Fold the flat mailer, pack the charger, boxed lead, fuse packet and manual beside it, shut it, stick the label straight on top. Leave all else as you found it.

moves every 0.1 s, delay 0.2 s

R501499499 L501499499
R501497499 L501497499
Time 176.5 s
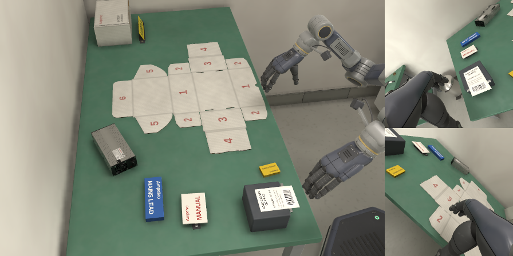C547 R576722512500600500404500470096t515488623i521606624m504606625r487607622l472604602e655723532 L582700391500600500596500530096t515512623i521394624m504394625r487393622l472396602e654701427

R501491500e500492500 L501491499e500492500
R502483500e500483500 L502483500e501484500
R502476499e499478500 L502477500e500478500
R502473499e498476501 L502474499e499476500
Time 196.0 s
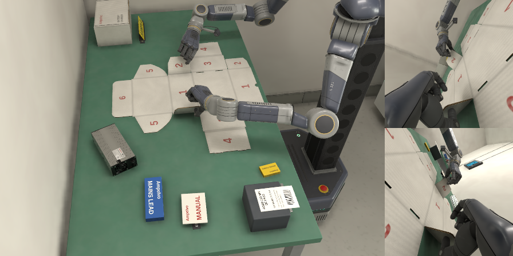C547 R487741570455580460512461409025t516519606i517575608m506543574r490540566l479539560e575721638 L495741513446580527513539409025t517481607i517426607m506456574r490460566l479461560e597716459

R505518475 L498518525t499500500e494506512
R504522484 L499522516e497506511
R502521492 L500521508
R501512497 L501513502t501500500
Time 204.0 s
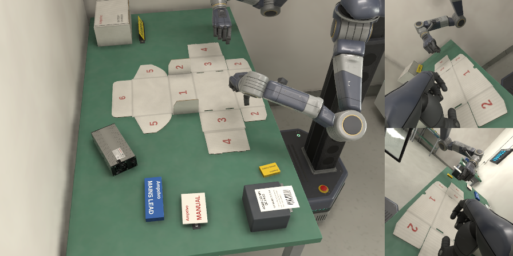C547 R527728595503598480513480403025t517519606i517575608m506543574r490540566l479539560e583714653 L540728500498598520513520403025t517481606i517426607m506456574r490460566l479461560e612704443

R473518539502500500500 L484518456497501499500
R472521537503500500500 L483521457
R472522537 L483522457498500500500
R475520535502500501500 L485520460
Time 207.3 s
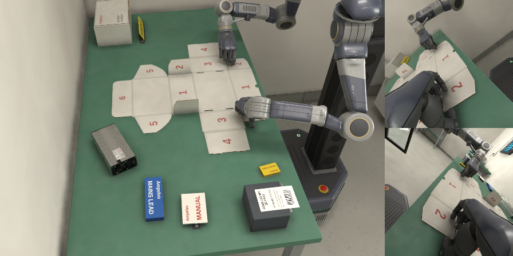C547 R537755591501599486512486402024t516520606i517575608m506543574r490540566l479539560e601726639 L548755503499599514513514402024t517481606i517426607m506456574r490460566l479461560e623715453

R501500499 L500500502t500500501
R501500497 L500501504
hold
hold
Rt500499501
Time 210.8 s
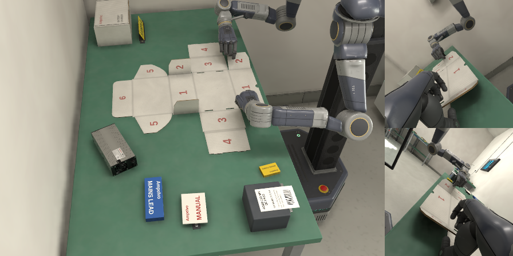C547 R538746584504592461511461409025t516519606i517575608m506543574r490540566l479539560e601728635 L547746510495592538512539409024t517480606i517426607m506456574r490460566l479461560e624720460

R505492468 L497491533501500501500e490502504
R505498468 L497498533t499500500
R505508470e500503490 L497509530500500500500
R504518474t500501500 L498518525
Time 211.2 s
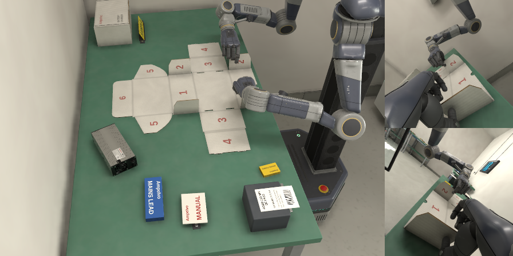C547 R539742570504592461511461409026t516518606i517575608m506544575r490540566l479539560e600729631 L545742524495592539511539409025t517481606i517426607m506456574r490460566l479461560e620721462

R503525484m500499499 L499524516
R501522492m500499499 L499522508
R501512498 L500513502
R501500501t501500501 L501501500t500501501
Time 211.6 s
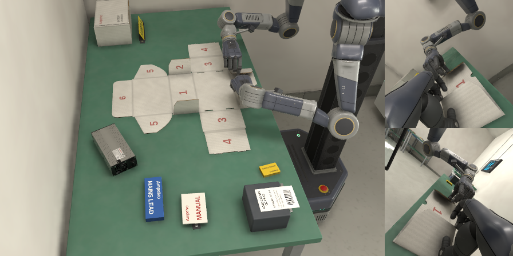C547 R540751562504592461511461409024t516520606i517575608m506544575r490540566l479539560e603731626 L544751532496592539512539409024t516480606i517426607m506456574r490460566l479461560e619724466

R500481504502500500500 L501480496498500500500
R499460508504500500500 L501459492496500500500
R499451512506500501500t500499500 L502451489494500499500e481482473
R498454516507500501500 L502454484492500499500
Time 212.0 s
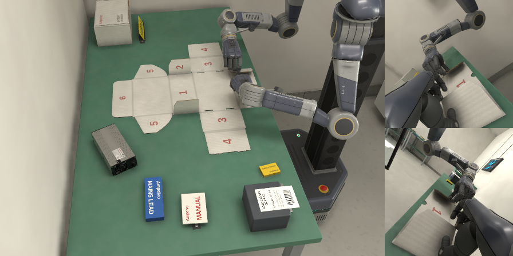C547 R540743564504594465511465407024t517520607i517575608m506543574r490540566l479539560e599729630 L544743530495593535512536407025t516481607i517426607m506456574r490460566l479461560e616722463

R492468525507500501500 L498468473493500499500
R485483535506500501500 L494484462494500499500
R481494543505500500500e487482525 L492495455495500499500
R479499546504500500500e491482524 L491500451496500499500
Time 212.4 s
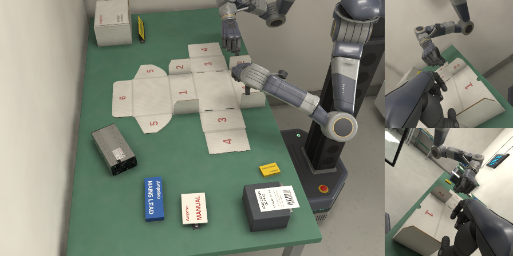C547 R536729575502597475512475404025t517519607i517575608m506543574r490540566l479539560e587723643 L543729518497597525512525404025t516481607i517426607m506456574r490460566l479461560e610713452

R478502547504500500500 L490502450496500500500
R478504546504500501500 L490504451496500500500e499484486
R476509543504500501500 L488509452496500499500
R475514540503500500500 L485514454497500500500
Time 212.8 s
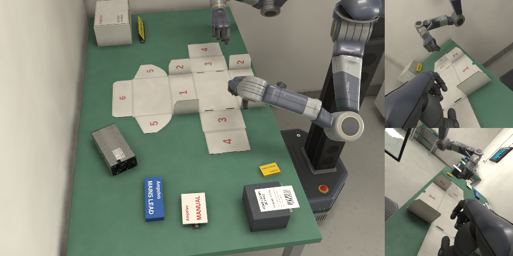C547 R526729596502598481512480403025t517519607i517575608m506543574r490540566l479539560e584715652 L539729496498598519512519403025t516481607i517426607m506456574r490460566l479461560e611707446

R474518538503500500500 L484518456497501500500
R473521538 L483521457
R472522538502500501500e483484508 L483522457498500500500e484488494
R475520535e481483507 L484520460498500500500e483487495
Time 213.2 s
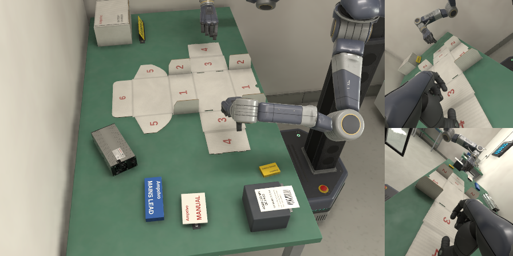C547 R514737614502599484512484402025t517519607i517575608m506543574r490540566l479539560e579710655 L531737476498599516512516402025t516481607i517426607m506456574r490460566l479461560e606703443

R485512521 L491512476
R496503507501500501500 L498503492
hold
L502499501
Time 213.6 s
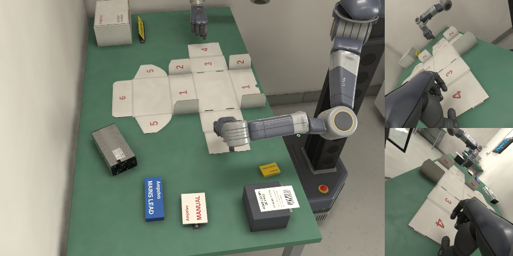C547 R506743623502599485512485402025t517519607i517575608m506543574r490540566l479539560e574706657 L526743464499599515512515402025t516481607i517426607m506456574r490460566l479461560e602699442

hold
hold
hold
L501501501
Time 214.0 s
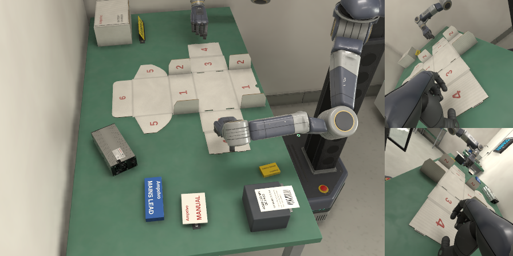C547 R507743623501599486512486402025t517519607i517575608m506543574r490540566l479539560e574706657 L527743464498599514512514402025t516481607i517426607m506456574r490460566l479461560e602700442

hold
hold
hold
R501517499 L501516501
R501533499 L501532502
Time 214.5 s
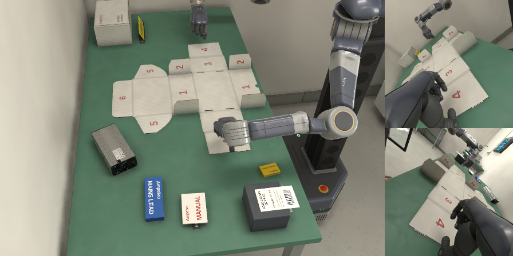C547 R507743623501599486512486402025t517519607i517575608m506543574r490540566l479539560e574706657 L527743465498599514512514402025t516481607i517426607m506456574r490460566l479461560e602700442

R501530499 L501530502
R501519499 L501519501
R502509497 L501508503
R502502495 L501502505
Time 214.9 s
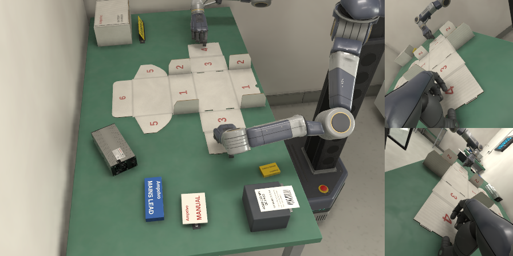C547 R507754623502599486512486402025t517519607i517575608m506543574r490540566l479539560e574709654 L527754465499599514512514402025t516481607i517426607m506456574r490460566l479461560e601704445

R502501493 L500501507t501500500e500499499
R501500493 L500501507
R501497493501500499500 L500497507499500500500
R502492494503499500500t499502500 L500492507497500499500
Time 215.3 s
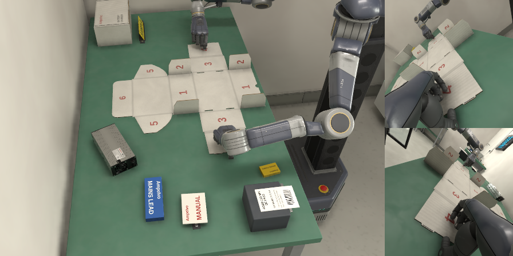C547 R507755621501599487512487402026t517518607i517575608m506543574r490540566l479539560e575710654 L527755467498599513512513402026t516482607i517426607m506456574r490460566l479461560e602704445

R503486493505499501500t499504499e500495505 L500486507496500499500
R503482492506500501500t499505498 L501482508495500500500t500496498
R503480490506500501500t499506497 L501479511493500500500t499495497
R503479487507499501500t500507496 L500479514492501499500t499494497
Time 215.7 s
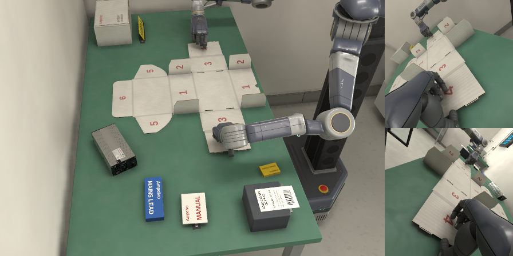C547 R507751620500600493512493401029t517515609i517575608m506543574r490540566l479539560e575708656 L526751467499600507513508401028t518484608i517426607m506456574r490460566l479461560e602702443

R503480484507499500500t499508496 L499480517493501498500t500494496
R504482481507499500500t499508496 L498482519493500498500t499493496
R505485479507499501500t499508496 L498485521493500499500
R505487477507499501500t500508496 L499487523493501499500t498493496e489490497
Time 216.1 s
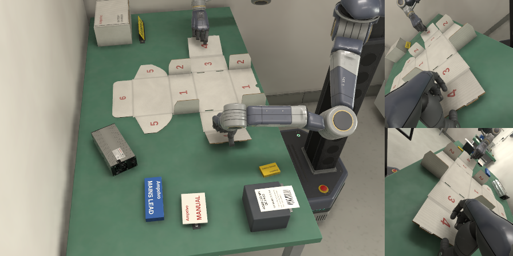C547 R507742617499600505512505401027t517516607i517575608m506543574r490540566l479539560e573705657 L526742471501600495513495401027t518484607i517426607m506456574r490460566l479461560e600698441

R504490475507500500500t500507496 L498490526493501499500
R504494474507500500500 L498493526493501499500
R504497474507499500500 L498496527493501498500
R504499474507499500500t501501500e485494495 L497499526493500498500t500498499
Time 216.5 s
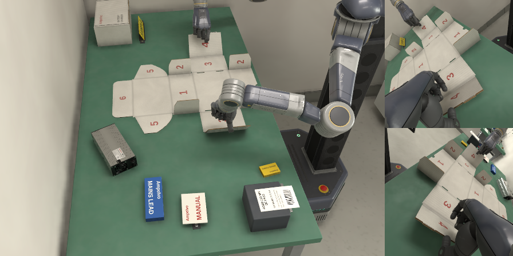C547 R508735610497598517511517402022t516522604i517575608m506543574r490540566l479539560e568703656 L525735478502598482513482402023t517479605i517426607m506456574r490460566l479461560e595693440

R504502475508500500500t501499501 L497502526493500498500
R504503476508500500500t502497502 L497503524493500499500t501501501
R504505478507500500500 L498505522493500499500t501503502
R504506481506500501500t502496502 L499506520493500499500t501504502e483494507
